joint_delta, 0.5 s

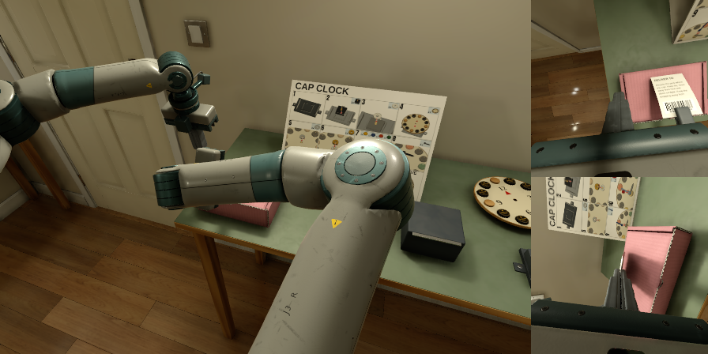R joints 111 14 -108 114 46 -83 17, 699 20 138, 85 2 -53, -53 -2 -85, 0. L joints 112 22 -104 74 -76 85 52, 739 139 134, 16 0 -99, 4 -100 0, 0. Torso joints 568. Base. Camera 166 -305 644, 69 31 -65, 38 -93 -4

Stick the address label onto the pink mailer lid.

R465488472530452478551500 L463380503407495484528500 B500500500
